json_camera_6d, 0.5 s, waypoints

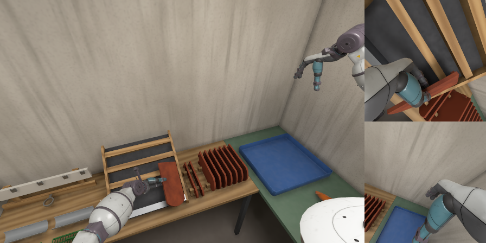R 624 -203 898, 5 79 61, -13 -60 79, 119, tips 21 -14 152, 30 130 154, 6 130 155. L -124 373 1136, 85 -5 52, 43 -49 -75, 7, tips 21 -39 153, 29 -67 155, 6 -67 154. Base. Camera 1182, -5 -79 -61
{"right": {"position": [0.624, -0.203, 0.898], "rotation": [-0.990, 0.120, -0.069, -0.128, -0.599, 0.791], "gripper": 0.119, "thumb": [0.021, -0.014, 0.152], "index": [0.030, 0.130, 0.154], "middle": [0.006, 0.130, 0.155]}, "left": {"position": [-0.124, 0.373, 1.136], "rotation": [-0.299, -0.869, 0.395, 0.435, -0.492, -0.754], "gripper": 0.007, "thumb": [0.021, -0.039, 0.153], "index": [0.029, -0.067, 0.155], "middle": [0.006, -0.067, 0.154]}, "base": [0.000, 0.000, 0.000]}

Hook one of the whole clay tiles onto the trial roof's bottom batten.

{"right": {"position": [0.626, -0.202, 0.897], "rotation": [-0.990, 0.119, -0.069, -0.128, -0.599, 0.790], "gripper": 0.119, "thumb": [0.021, -0.014, 0.152], "index": [0.030, 0.130, 0.154], "middle": [0.006, 0.130, 0.155]}, "left": {"position": [-0.139, 0.393, 1.162], "rotation": [-0.290, -0.873, 0.392, 0.529, -0.488, -0.695], "gripper": 0.000, "thumb": [0.024, -0.067, 0.142], "index": [0.029, -0.048, 0.146], "middle": [0.007, -0.055, 0.148]}, "base": [0.000, 0.000, 0.000]}
